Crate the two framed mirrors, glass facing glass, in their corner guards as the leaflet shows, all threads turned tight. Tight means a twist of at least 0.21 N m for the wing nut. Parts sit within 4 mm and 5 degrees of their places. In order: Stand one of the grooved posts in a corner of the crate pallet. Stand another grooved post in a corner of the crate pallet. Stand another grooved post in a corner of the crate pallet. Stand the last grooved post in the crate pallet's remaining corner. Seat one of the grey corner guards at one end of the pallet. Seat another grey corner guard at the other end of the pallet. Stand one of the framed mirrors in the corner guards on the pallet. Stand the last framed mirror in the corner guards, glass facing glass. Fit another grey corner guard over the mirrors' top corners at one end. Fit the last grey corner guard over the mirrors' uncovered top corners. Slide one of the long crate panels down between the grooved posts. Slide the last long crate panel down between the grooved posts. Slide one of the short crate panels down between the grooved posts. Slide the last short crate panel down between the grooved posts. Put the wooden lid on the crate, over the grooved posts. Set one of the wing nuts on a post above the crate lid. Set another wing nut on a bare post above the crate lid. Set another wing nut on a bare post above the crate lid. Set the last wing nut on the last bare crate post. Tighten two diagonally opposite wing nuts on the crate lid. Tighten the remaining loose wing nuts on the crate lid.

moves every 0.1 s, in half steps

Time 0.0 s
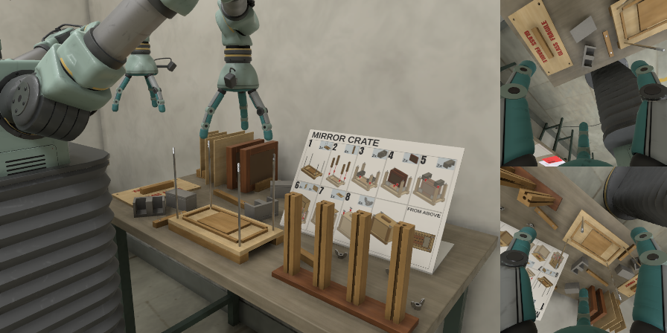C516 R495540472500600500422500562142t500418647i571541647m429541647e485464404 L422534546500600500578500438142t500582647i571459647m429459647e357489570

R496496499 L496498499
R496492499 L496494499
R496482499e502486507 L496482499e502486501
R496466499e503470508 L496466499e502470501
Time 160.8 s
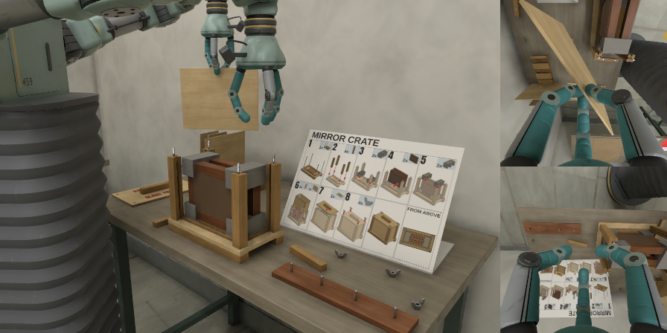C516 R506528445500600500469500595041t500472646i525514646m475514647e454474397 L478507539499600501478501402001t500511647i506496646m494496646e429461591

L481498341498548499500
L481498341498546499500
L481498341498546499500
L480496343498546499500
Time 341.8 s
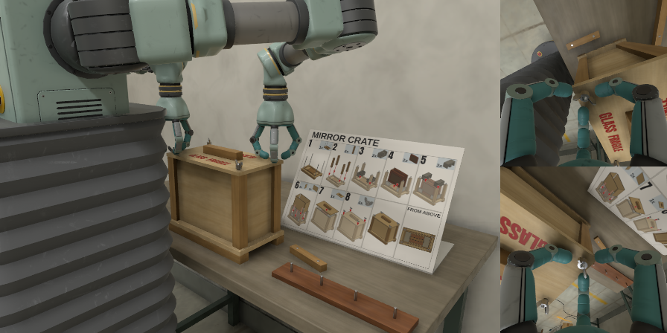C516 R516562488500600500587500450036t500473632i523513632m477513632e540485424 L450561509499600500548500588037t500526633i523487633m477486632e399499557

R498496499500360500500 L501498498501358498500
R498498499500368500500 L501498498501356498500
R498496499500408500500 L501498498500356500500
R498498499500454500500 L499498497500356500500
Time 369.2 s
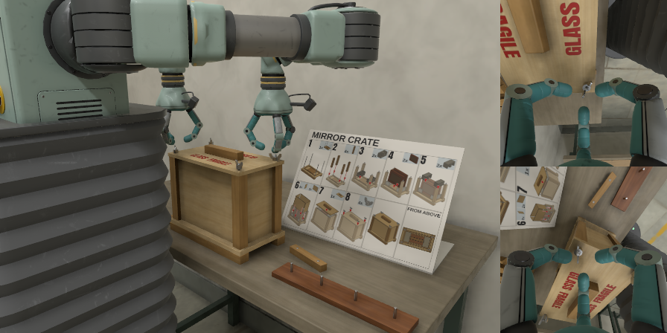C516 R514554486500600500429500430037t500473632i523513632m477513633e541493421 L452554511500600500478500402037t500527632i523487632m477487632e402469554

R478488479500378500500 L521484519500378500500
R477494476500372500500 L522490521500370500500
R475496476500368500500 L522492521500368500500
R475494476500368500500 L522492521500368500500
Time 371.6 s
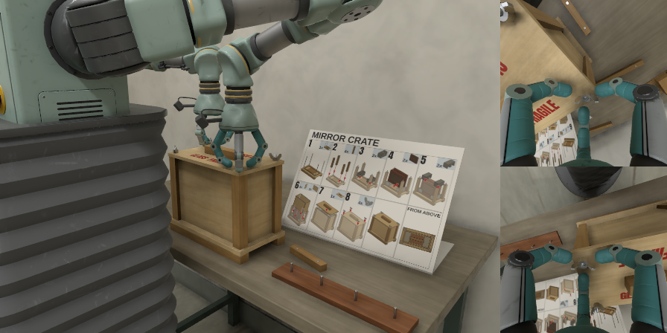C516 R495561466500600500498500600037t500473632i523513632m477513633e539473420 L473561531500600500442500581037t500527632i523487632m477487632e407497555

hold
hold
R498498499500510500500t500503500i497499500m503498500 L499498502t500497500i497502500m503501500
R498498499500520500500t500504500i496498500m504498500 L499498504500502500500t500495500i496502500m504502500
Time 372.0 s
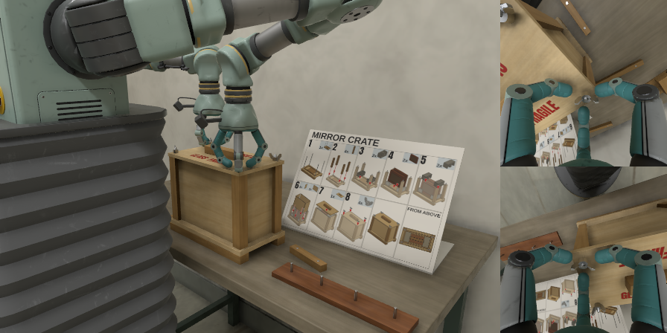C516 R495561466500600500501500600035t500475632i522513632m478513633e539473420 L473561531500600500442500582035t500525632i522487632m478487632e407497555

R496498499500520500500i496498500m504498500 Li496502500
R497496497t500503500i496498500m504498500 L498496499500502500500t500496500i496502500m504502500
R497496497500506500500t500503500i496498500m504498500 L499496497500504500500t500497500i496502500m504502500
R499496497500506500500t500503500i496498500m504498500 L499496497500506500500t500497500i496502500m504502500
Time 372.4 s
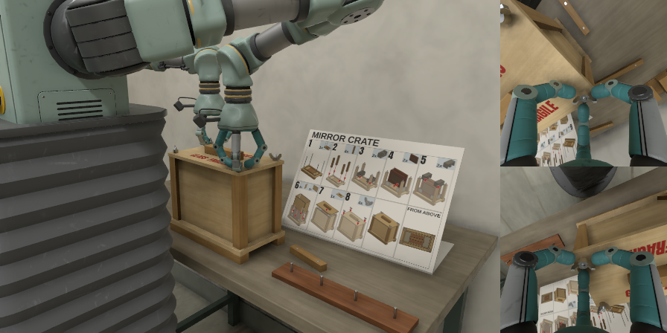C516 R495561466500600500509500600025t500479632i517510633m483510633e539474420 L473561532500600500444500583025t500521633i517490632m483490632e407497555

R498498499500512500500t500503500i496497500m504497500 L499498497500512500500t500502500i496503500m504502500
R498498499500522500500t500504500i496497500m504497500 L499498497500524500500i496503500m504502500
R499498497500548500500t500504500i500500499m504497500 L496498499500550500500i496503500m504502500
R501498498500576500500t500504500i501501500m505498500 L496498499500576500500i496502500m504503500
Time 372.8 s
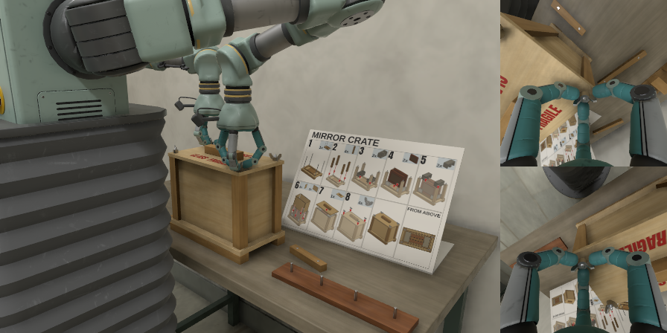C516 R494561466500600500528500596018t500483632i517508633m487507633e540475419 L473561532500600500461500592019t500523633i513493633m487492632e407496555

R501498498500604500500t500504500m505498500 L496498499500606500500i496502500m504503500
R501498498501622498500t500504500m500500499 L499496497500626500500i496502500m504503500
R501498498501632498500t500504500m499500499 L498496499500638500500i496502500m500499500
R499498497500634500500t500501499i496499498m502498498 L497498501500640500500t500496499i498501498m502500498
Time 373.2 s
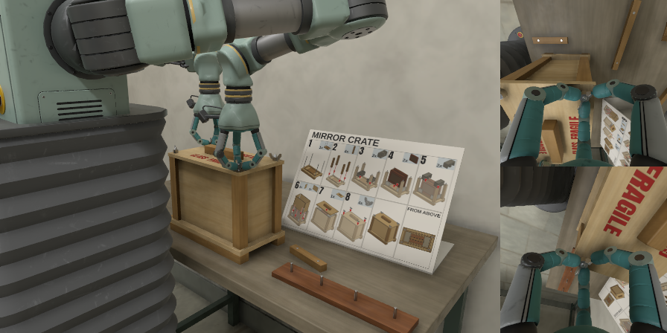C516 R495561466500600500585500553016t500486633i518510633m488507632e541480418 L473561531500600500535500594016t500523633i510493634m488495633e407491555

R499498497502634501500t500503497i492496495m507495496 L496498500500642500500t500494497i495504495m506502495
R500498500500634500500t500505495i490494493m511493493 L497498501500642500500t500492496i491506492m510504493
R500498500500634500500t500507495i491495494m510493493 L499496502500642500500t500493496i491507492m511504493
R499498502500636500500i494497497 L499496504498642499500t500496498i491506493
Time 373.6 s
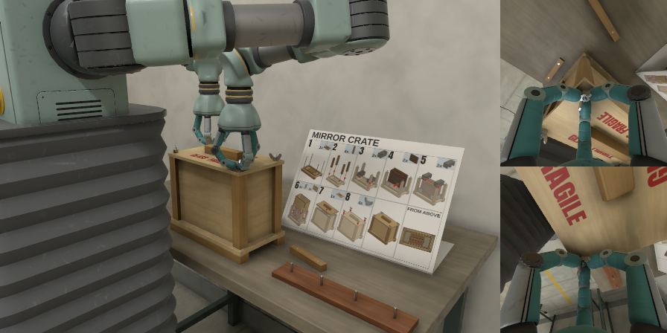C516 R495561465499600500596501474009t500486632i512507630m492506631e542487416 L472561532499600500594501534010t500516630i510493632m489497631e408486554

R499498502501636498500 L501496503498644499500
R500498500501636498500 L501496503499644497500
R500498500500636500500t500507496 L504496501499644497500
R500498500500636500500 L504496501498642499500
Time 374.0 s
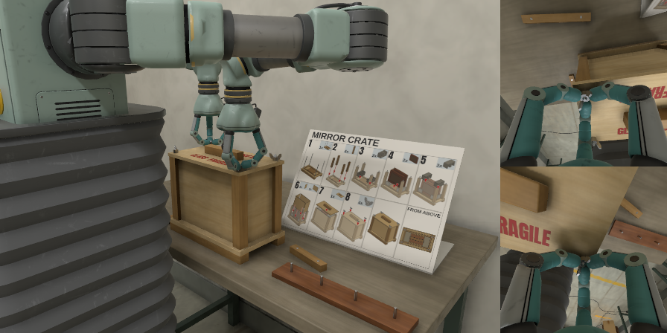C516 R495561465500600500546500411009t500486632i511507630m491506631e543494415 L472561532500600500586500449010t500516630i510493632m489497631e408482554

R500498500500636500500 L504496500500642500500
R501498498500634500500 L504496500500642500500
R501498498500634500500i496496497 L505496498501644498500
R501498496500634500500 L503496497500644500500
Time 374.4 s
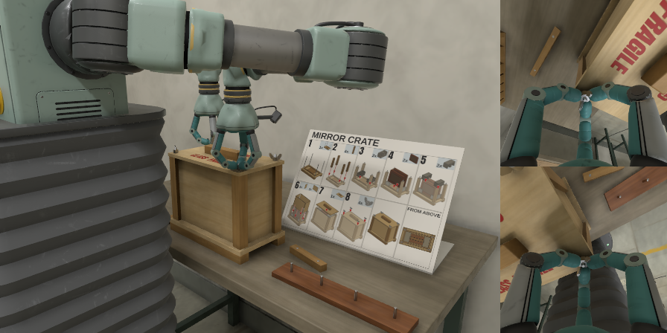C516 R494561465500600500466500406009t500486632i511507630m491506632e542501414 L472561533500600500517500401010t500516630i510494632m489497631e410478553

R501498496500636500500 L504496495500644500500
R501498496500636500500 L502496494500642500500
R501498496500636500500 L503496493500642500500m510501494
R500498496500636500500 L501496492500642500500
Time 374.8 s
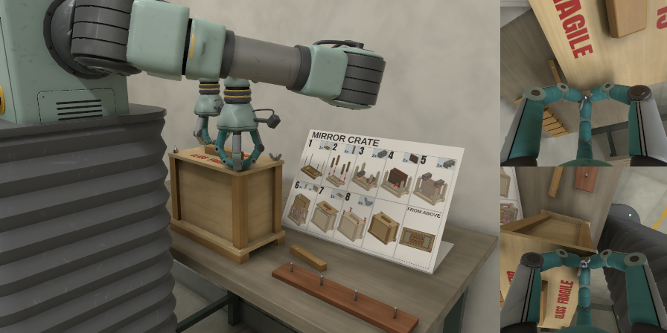C516 R494561466500600500408500462009t500487632i511507630m492506632e541509414 L473561533501600500436500423010t500516630i510494632m489497631e410475552

R500498496500636500500i496495497m508492493 L501496492499644502500
R498498495500636500500 L499496491499636502500
R498498495500634500500e490532503 L498496493500594500500
R498498495500634500500e496518500 L497496492500548500500
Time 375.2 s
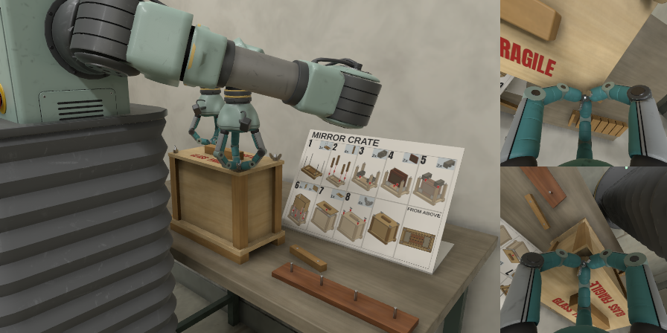C516 R495561466500600500409500542009t500487632i511507630m492506632e540516414 L473561532500600500401500485010t500516630i510494632m489497631e412473551

R498498495500634500500
R498498495500636500500
R496498494499636502500
R495498496499628502500
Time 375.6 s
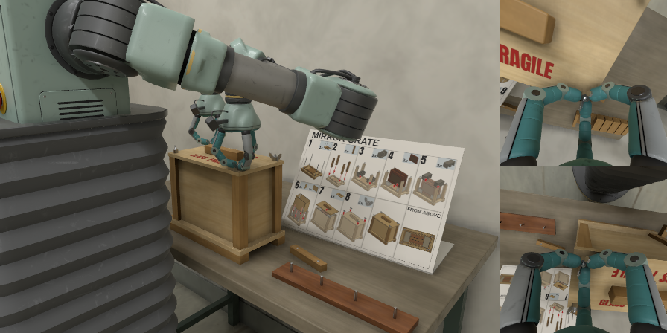C516 R495561466500600500470500595009t500486632i511507630m492506632e538521414 L473561532500600500401500488010t500516630i510494632m489497631e411473551

R495498496500588500500
R495498496500544500500
hold
hold
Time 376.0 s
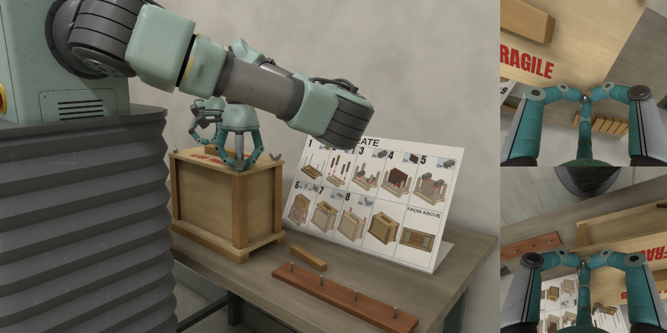C516 R495561466499600500499500600009t500486632i511507630m492506632e537524414 L473561532500600500401500488010t500516630i510494632m489497631e411473551

hold
R497498497500500500500t500507495i497495497m508492493
hold
Lm510500494
hold
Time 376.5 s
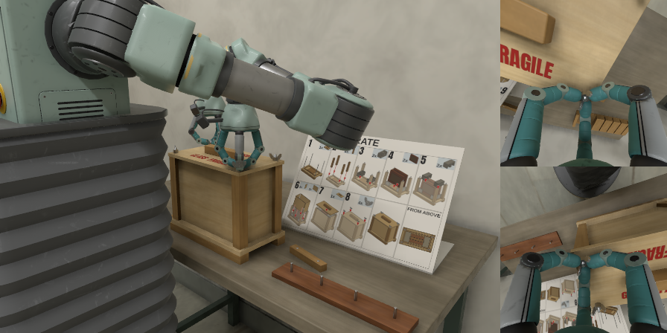C516 R495561466499600500500500600009t500486632i512507630m492506632e537525414 L473561532500600500401500488010t500516630i510493632m489497631e411473551

R497498497500500500500
hold
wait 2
R494498498501494498500t500505497i498497499m505494496 L498496495502494501500t500498499i494504495m507501496
R494498498501488498500t500501499i499499500m502498499 L497496497502490501500t500499500i498501499m502500499
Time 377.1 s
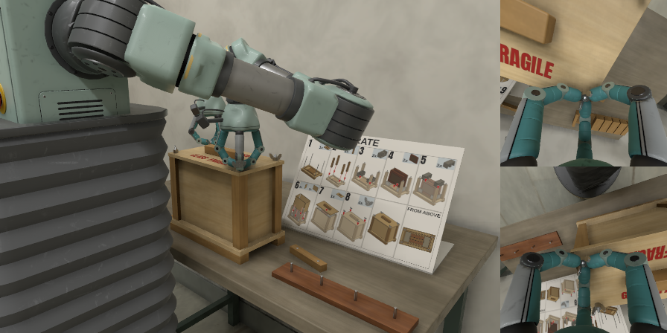C516 R495561466499600500498500600009t500486632i512507630m492506632e537524414 L473561532500600500401500487010t500516630i510494632m489497631e411473551

R494498498501482498500t500499500i501500500m499500500 L497496497500486500500t500501500i501500500m499500500
R494498498500480500500t500498500i502501500m498501500 L497496497500482500500t500502500i502499500m498499500
R494498498500474500500t500497500i504502500m497502500 L497496497500474500500t500504500i503498500m497498500
R494498498500464500500t500495499i505502500m496503499 L497496497500464500500t500505500i505497500m496497500
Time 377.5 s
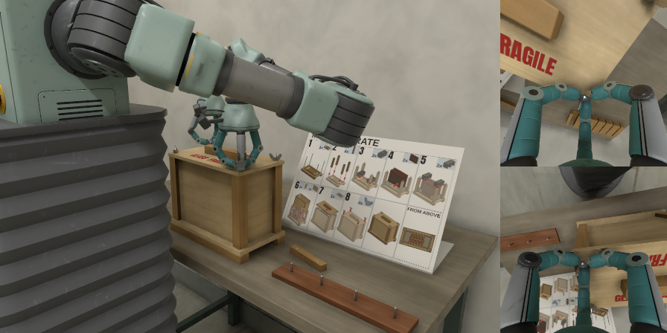C516 R495561466499600500485500599015t500483632i514509630m489507632e537523415 L473561532500600500403500475016t500519630i512492632m487495632e411473551

R497498497501442498500t500489501i513506502m487508500 L497496497500442500500t500512503i511494500m490492501
R497498497500420500500t500491500i514507501m488507500 L497498497500418500500t500513504
R499496497500396500500i514507502m491504501 L498498499502394501500t500512503
R498498499500380500500t500498500i503502501 L498498499502378501500t500501500m497497500
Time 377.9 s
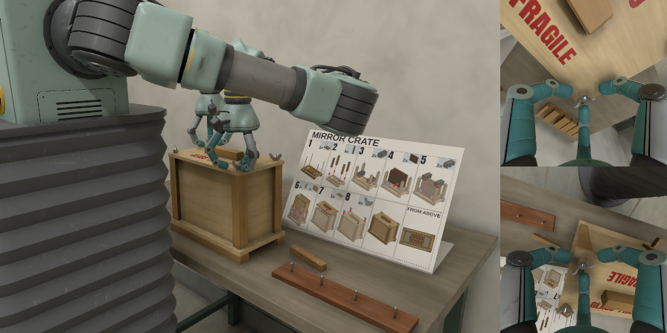C516 R495561466500600500439500579040t500474632i528516632m478513632e539519414 L473561532500600500428500431040t500533634i522487632m478488633e411474551

R498496499500370500500i497499501 L497498501500370500500t500495499
R496498499500366500500i495497500 L496498500500366500500
R497496497502366501500 L496498500500366500500
R497496497502366501500i498499500 L494498498500366500500
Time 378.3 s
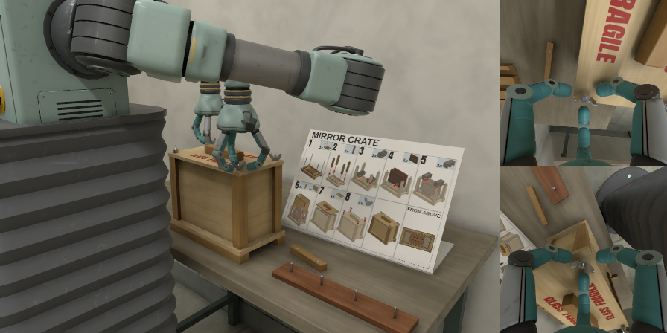C516 R494561466500600500400500509037t500473633i524513633m477513632e541511414 L473561532500600500501500400037t500527633i523486633m478487632e410477552

R498496495500366500500 L494498498501366498500t500499500
R500498496500366500500 L497498497503364499500
R499498497500366500500 L497498497502364501500
R499498497500366500500 L497498497500364500500
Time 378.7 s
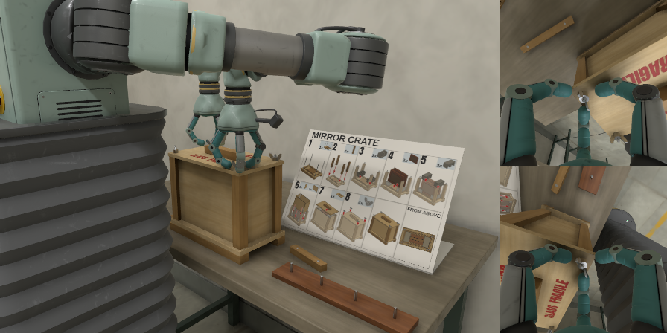C516 R495561465500600500425500433037t500473633i523513633m477513632e542503414 L473561532500600500574500433036t500526633i523486633m478487632e409480553

R499496497500366500500 L496498499500366500500
R499496497500366500500 L497498497500366500500
R500496500502366501500 L497498497500366500500
R500498500502366501500 L498496495500366500500
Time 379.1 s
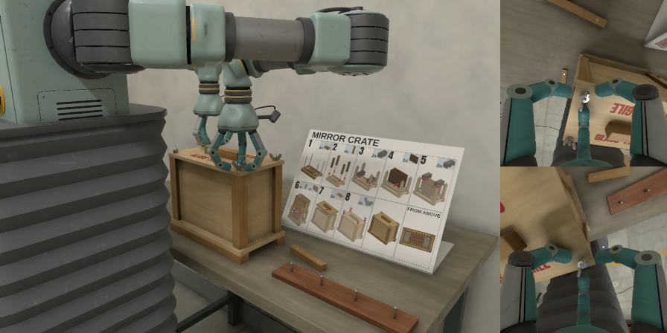C516 R495561465500600500498500400037t500473633i523513633m477513632e543495415 L472561532500600500600500508036t500526633i523486633m478487632e408484554

R501498498500366500500 L497498497500366500500
R501498498500366500500 L499498497500366500500
R498498499500366500500 L499498497502364501500
R499498502500366500500 L501496498502364501500
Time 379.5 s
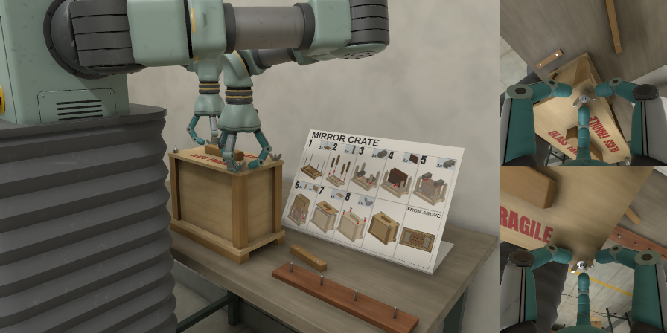C516 R495561465500600500572500430037t500473633i523513633m477513632e542488415 L472561532500600500561500579036t500526633i523486633m478487632e407488555

R498498499500366500500 L499498497500366500500
R500496500500366500500 L501498498500366500500
R498496499502366501500 L499498497500366500500
R497496501502366501500 L501496498500364500500
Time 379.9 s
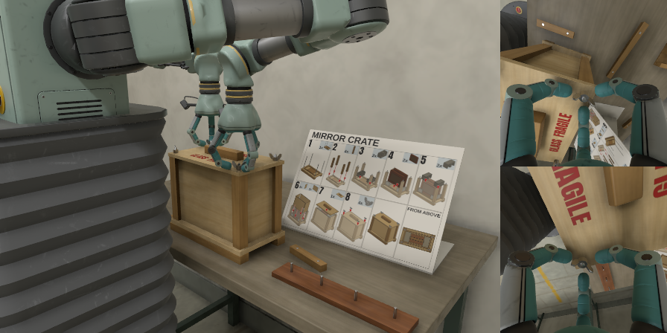C516 R495561466500600500600500505037t500473633i523513633m477513632e541482417 L473561531500600500484500599036t500526633i523486633m478487632e407494555

R497498501500366500500 L499498497500366500500
R497498501500366500500 L500498500500366500500
R497498501500366500500 L500498500502366501500
R496498499500366500500 L500498500502364501500
